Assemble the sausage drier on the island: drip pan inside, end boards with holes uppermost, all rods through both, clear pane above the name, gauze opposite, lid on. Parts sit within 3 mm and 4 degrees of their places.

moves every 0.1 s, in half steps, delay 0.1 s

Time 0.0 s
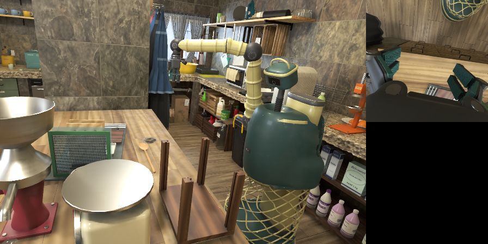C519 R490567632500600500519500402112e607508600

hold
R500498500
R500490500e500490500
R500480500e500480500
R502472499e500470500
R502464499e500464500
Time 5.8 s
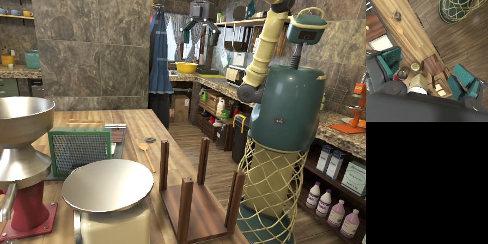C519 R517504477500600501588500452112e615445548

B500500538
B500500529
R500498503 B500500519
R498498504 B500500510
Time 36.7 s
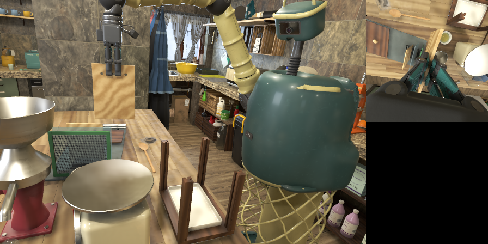C519 R443531443500600500521500402005e535456519

R587498433500498500500
R587498433500498500500
R585498434500496500500
R583500433499496498500
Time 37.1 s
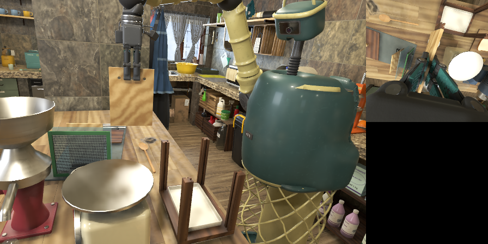C519 R462531427500600500523500403005e546452512

R585500434e536494471
R585498434499498498500e520496484
R585498434500496500500e505500493
R584500435e490504498
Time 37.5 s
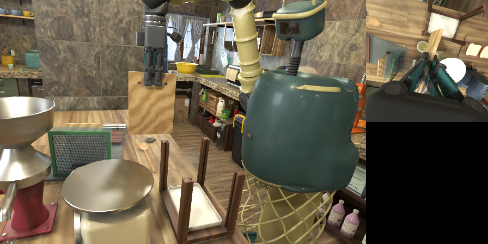C519 R481531412500600500525500403005e554450506

R583502433499496498500e483508495
R584500432e484510490
R585498434499498498500e482514487
R585500434499498498500e478516482
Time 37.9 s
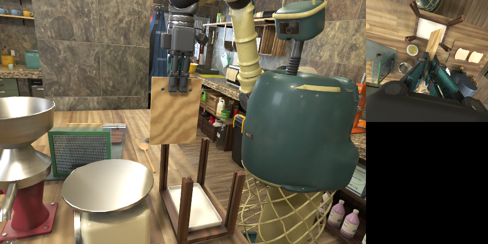C519 R499531397500600501527500404005e552451503

R583500433499496498500e486516473
R581502435e491516466
R573510444e486518467
R557518456499498498500e495514471
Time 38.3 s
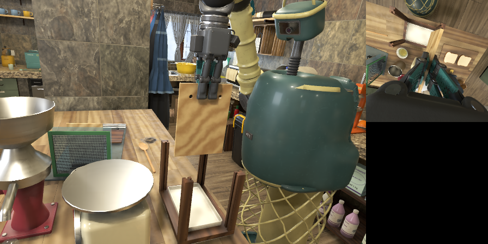C519 R518531383500600500529500404005e550455497

R533532474e500510477
R516538487e499508486
R506524495e498504494
R502508499
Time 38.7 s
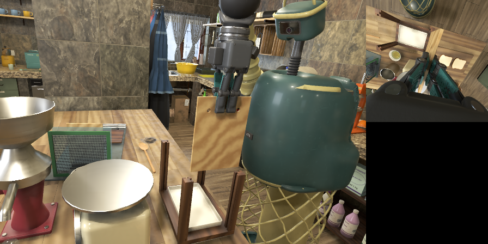C519 R526537376501600500530500405005e549457492

hold
hold
hold
hold
hold
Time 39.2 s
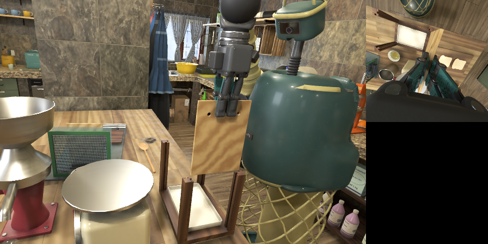C519 R526538375501600500530500405005e549457492

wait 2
R500508503
R501516504
R503516503
R501512502
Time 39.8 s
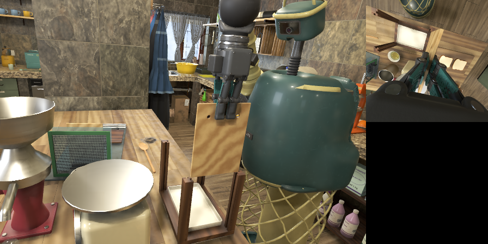C519 R526541376501600500530500405005e549457492

R500512500
R500512500
R500508500
hold
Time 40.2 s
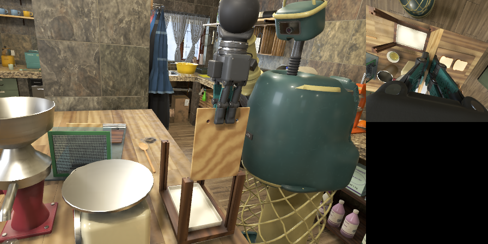C519 R526543376501600500530500405005e548458492

hold
R502530499
R502564499e490512488
R500584500e477518485
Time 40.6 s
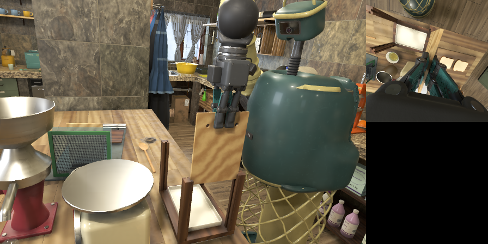C519 R527548376501600500530500405005e548458491

R500588500e454528491
R501588502e447534489
R500588503e443542490
R500588500e452540485
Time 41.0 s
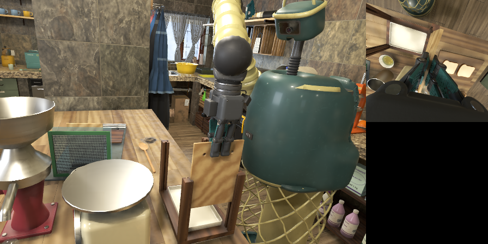C519 R527568376501600500530500405005e540464488

R500586500e470534478
R503576500e462536482
R503564500e462536487
R500546500e478524489
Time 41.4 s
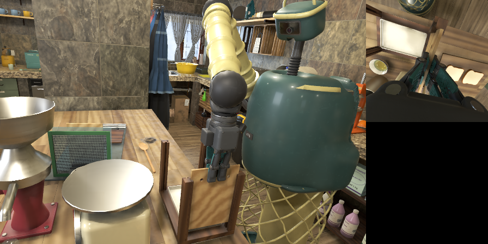C519 R527586376501600500530500405005e530473484

R501532502500500500500e492512491
R503514500e498504494
hold
hold
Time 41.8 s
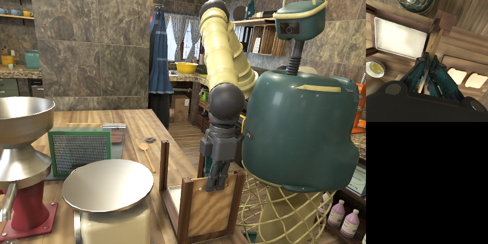C519 R527592376501600500530500405005e527476482

R500502500500500500522
hold
hold
hold
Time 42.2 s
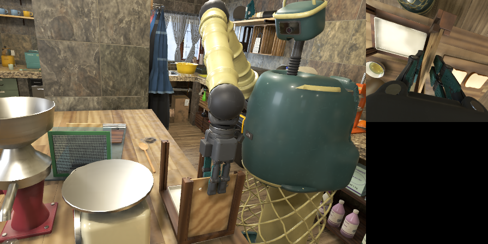C519 R527592376501600500530500405028e527476482

R501492502
R501462502
R498430501e509478527
R488410510e505474537
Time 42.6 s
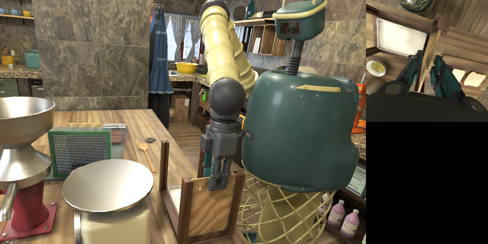C519 R527586376501600500530500405028e528475483

R472408520e499474547
R452424533500502500500e489480553
R435446547e480488558
R421468556500502500500e471494559
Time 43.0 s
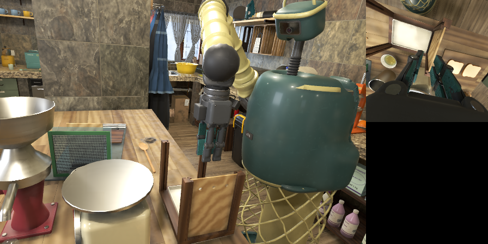C519 R519569382501600500530499405028e528470493

R414488559502504499500e466502556
R412498560e466506553
R412500560501502502500e467508555
R414500562501504502500e469508554
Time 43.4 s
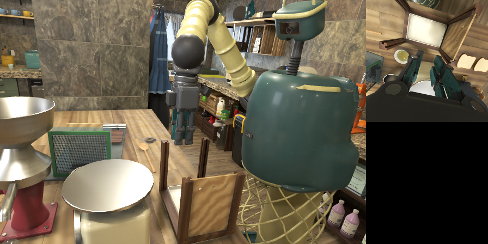C519 R501566395501600500528499404028e521469507

R414500562e472510551
R412498560500502500500e472512551
R414500559500504500500e472514548
R415500561501504502500e474514547
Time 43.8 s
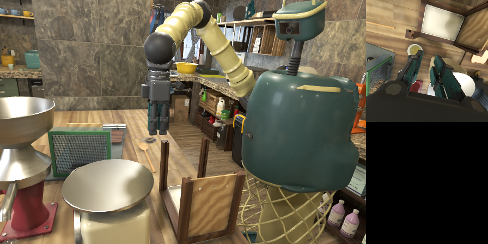C519 R481566409501600499526499403028e514472519

R415498561e474514544
R412498560501504502500e475516543
R412500560e477518539
R412500560500502500500e479520538
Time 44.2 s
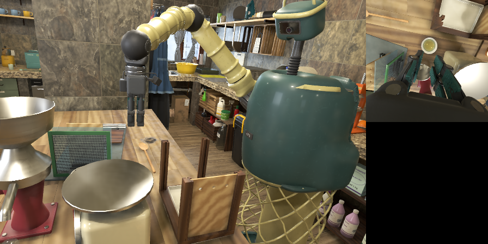C519 R462566423501600500523500403028e508476529

R415498561500502500500e478520536
R415500561501504502500e478522533
R414500562501504502500e478524530
R414500559e479524528
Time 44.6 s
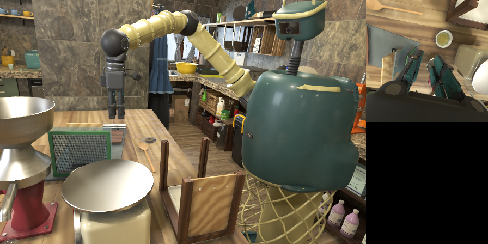C519 R443566437501600500521500402028e503481538

R414500559501504502500e479524525
R412500560e478526520
R412498560501502502500e479528519
R415500561501502502500
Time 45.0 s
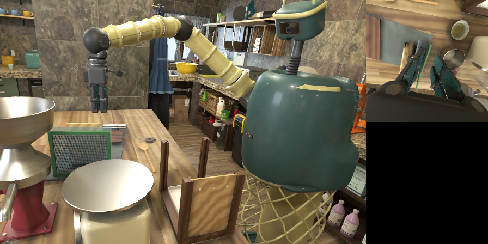C519 R424566451501600500519500402028e498487543

R418502558501504502500
R429510549
R443518538
R465532523e482528507
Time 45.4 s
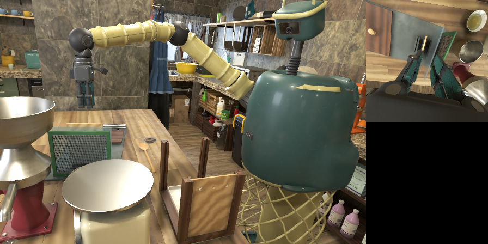C519 R407567463501600500517500401028e493493546

R483538511500502500500
R495524504
hold
R503498497500500503500
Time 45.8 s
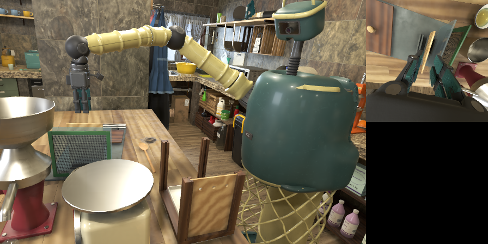C519 R403573465502600500516500401028e490498547

hold
hold
hold
hold
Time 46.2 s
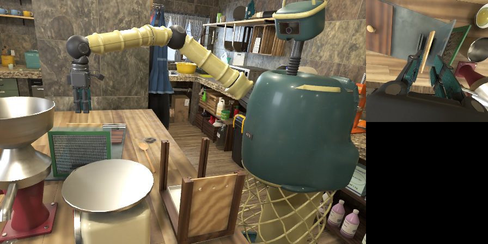C519 R403573465501600500516500401028e490497547

hold
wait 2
R500534500
R500570500
R499584498e481530502
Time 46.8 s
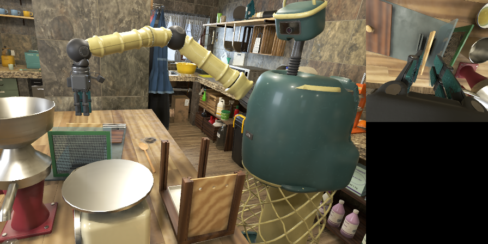C519 R404578465501600500516500401028e490498547

R500578500e481530502
R503564500e486524501
R503544500500500500500e492516499
R502522499e494510499
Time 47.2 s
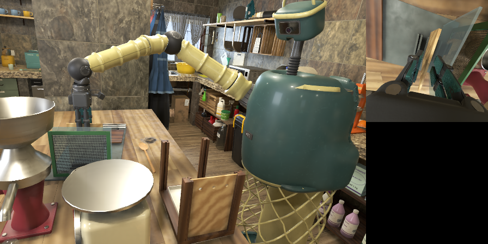C519 R403594465501600500516500401028e486504547

hold
R500498500
hold
hold
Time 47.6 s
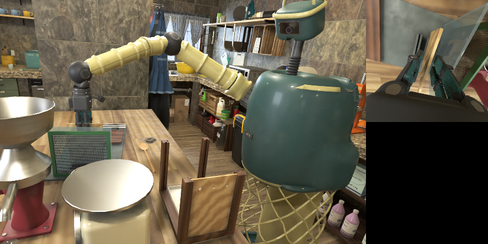C519 R404596465501600500516500401028e486505547

hold
R500500500500500500472
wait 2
R502498499
hold
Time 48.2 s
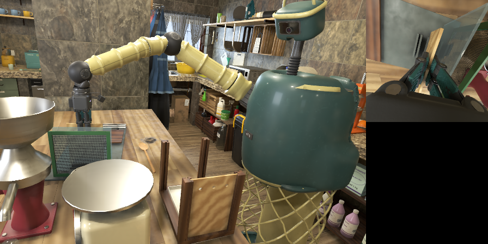C519 R403596465501600500516500401005e486505547

hold
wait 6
R502462499
R502426499
R504402499e518466501
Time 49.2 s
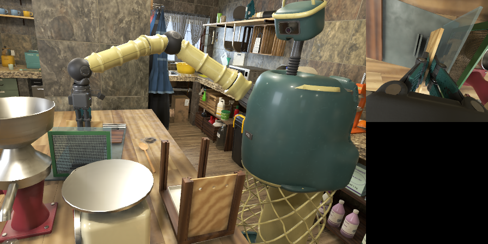C519 R403591465501600500516500401005e486504547

R506398498e518468501
R506396498e523466497
R512398496e525464496
R525400493e526460497
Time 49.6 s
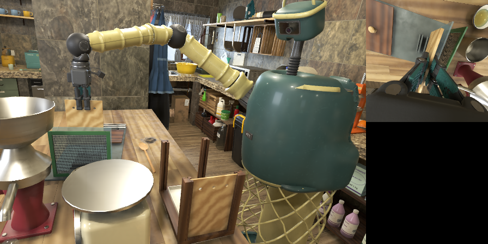C519 R405568465501600500516500401005e491496547

R535400490500498500500e529458497
R547408485e533456499
R556416480500498500500e534456504
R568426479500496500500e536454507
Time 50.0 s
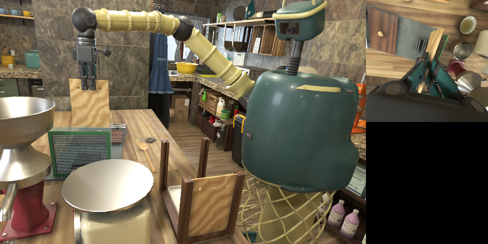C519 R413547462501600500517500401005e498487547

R578436476e539456510
R587450474502496499500e537458511
R593462472e538460513
R596474469499496498500e538464513
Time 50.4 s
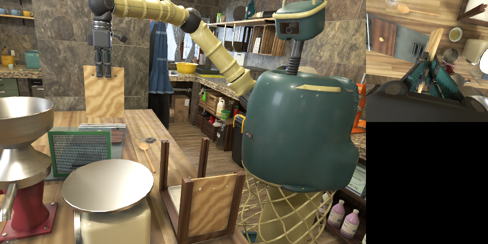C519 R430534457500600501520501402005e506477549

R599482469499496498500e537468514
R600490471499496498500e534470511
R600496468499496498500e533470509
R600500468500496497500e532474505
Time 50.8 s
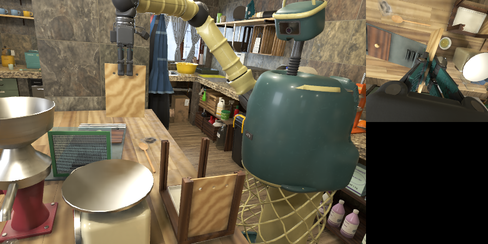C519 R452531450500600500523500403005e515469552

R600500468500496497500e532474502
R600500468499496498500e531476501
R600500468500496500500e532476498
R601500470500496500500e533476494
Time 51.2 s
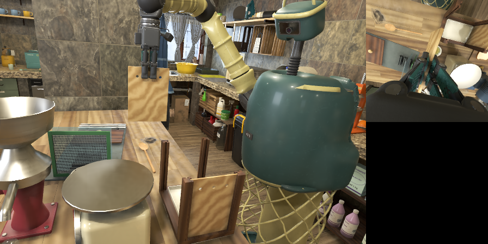C519 R474531443500600500526500403005e523463552

R600500468499496498500e532476492
R600500468500496497500e532478489
R597502471500496497500e530480486
R582510475499496498500e524484488
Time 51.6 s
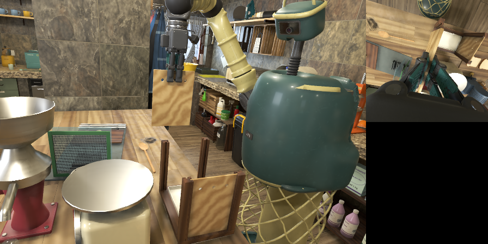C519 R496531436500600500529500404005e530457550

R565522479499496498500e514490489
R538532487e504498489
R516538495e495502494
R505526496e492504496
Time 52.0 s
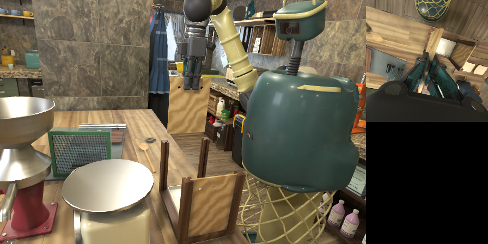C519 R508536432501600500531500405005e534454548

R502508499
hold
hold
hold
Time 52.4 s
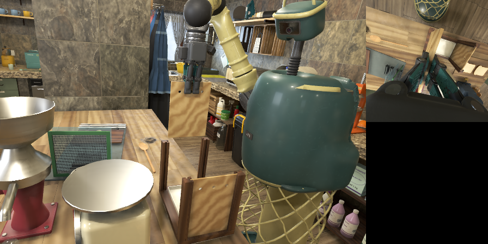C519 R509538432501600500531500405005e533455547

hold
hold
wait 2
R498508501
R500518503
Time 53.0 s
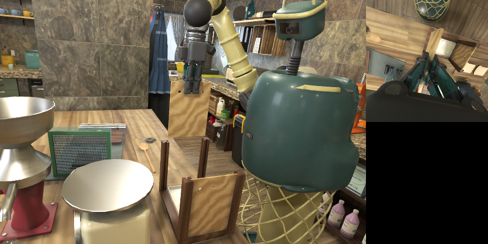C519 R508538432501600500531500405005e533455547

R498518501
R498514501
R500512500
R502512499
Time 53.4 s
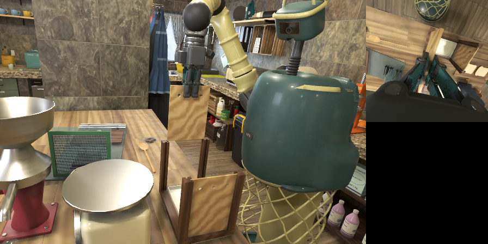C519 R508542432501600500531500405005e533455547

hold
hold
hold
R501532502
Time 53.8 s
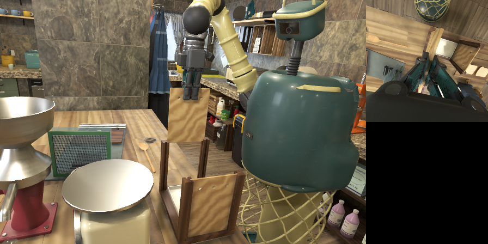C519 R508544432501600500531500405005e533455546

R500566500e482512487
R500582497e475516482
R500586497e475516479
R503588500e477516475
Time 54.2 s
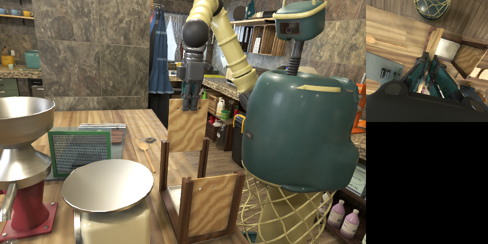C519 R508556432501600500531500405005e529457544

R503588500e477516472
R501588502e478516469
R500586500e476518468
R502576499e481518469
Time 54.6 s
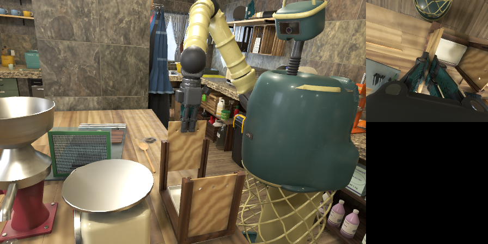C519 R509576432501600500531500405005e524461537

R503562500e483516473
R501544502e489510480
R501530502e492508486
R503516500
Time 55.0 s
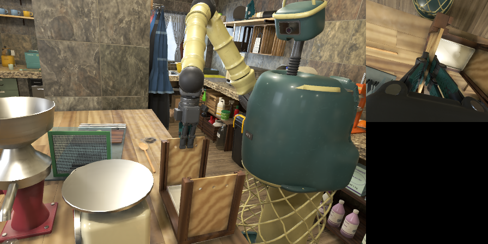C519 R509590432501600500530500405005e520464531

hold
hold
R503502500500500500522
hold
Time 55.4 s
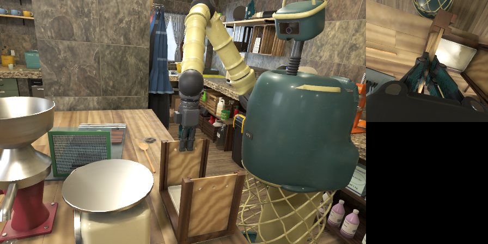C519 R509592432501600500531500405005e519465531

hold
hold
R500478500
R500444500
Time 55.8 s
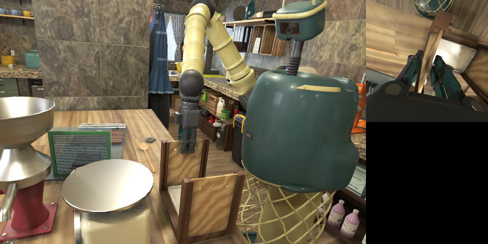C519 R509592432501600500531500405028e519465531

R497426503e518482535
R492432509e512488537
R479454525e504494543
R461478547e496504555
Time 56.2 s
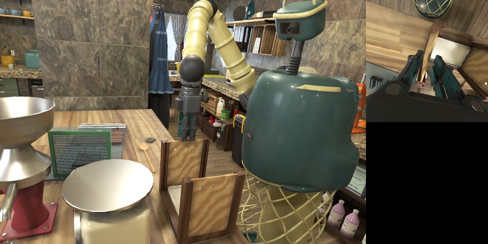C519 R508579433501600500530499405028e523462537

R443492566500502500500e489510566
R433498580500504500500e487514573
R430500582e486518575
R429500581501502502500e489520573
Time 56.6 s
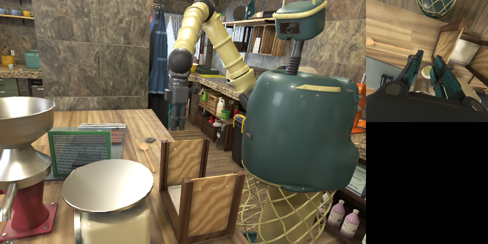C519 R497576447501600499529499404028e521463552

R427500582e492520570
R428500583503502500500e494522569
R428500583503504500500e494524566
R428500583501504502500e496524565
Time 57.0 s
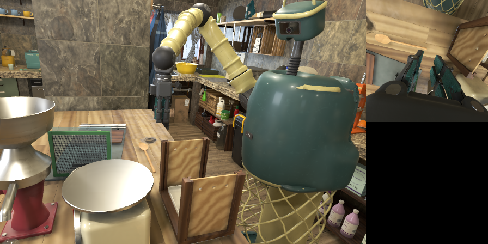C519 R481576465501600500528499404028e519468569

R427498582e497522564
R428500583501502502500e498524558
R429500581e499526552
R429500581501502502500e499528550
